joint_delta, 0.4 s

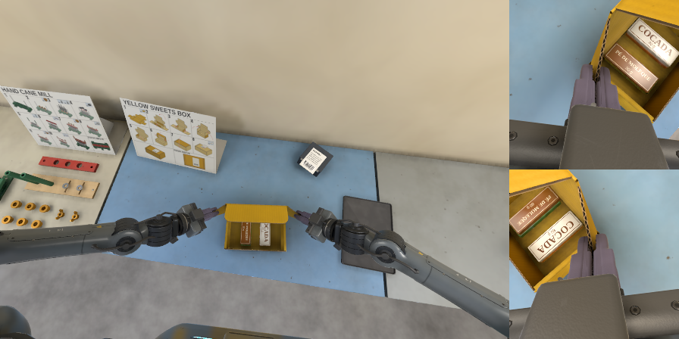R joints 17 64 -67 120 -17 -18 42, 342 -145 196, 35 59 -73, 87 -48 3, 6. L joints 51 68 -115 124 8 -21 49, 322 167 197, 43 -55 -72, -80 -59 -2, 6. Torso joints 718. Base. Camera 216 6 945, 36 4 -93, 10 -99 0

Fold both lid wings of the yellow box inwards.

R328409470552909303371494 L297359507518966275342494
